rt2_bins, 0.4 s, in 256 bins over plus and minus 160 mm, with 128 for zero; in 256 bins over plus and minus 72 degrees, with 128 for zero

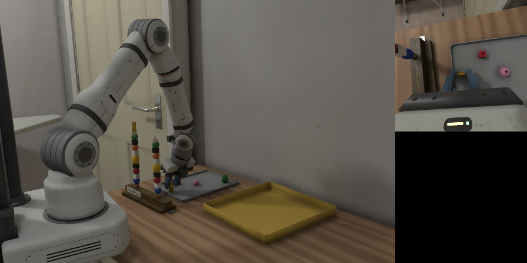R 461 293 37, -8 49 -87, 99 14 -1, 27. Base. Camera -159 -1109 614, 45 86 -24, 88 -47 -3

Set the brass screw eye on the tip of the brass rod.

0 128 128 128 128 128 128 227 128 128 128
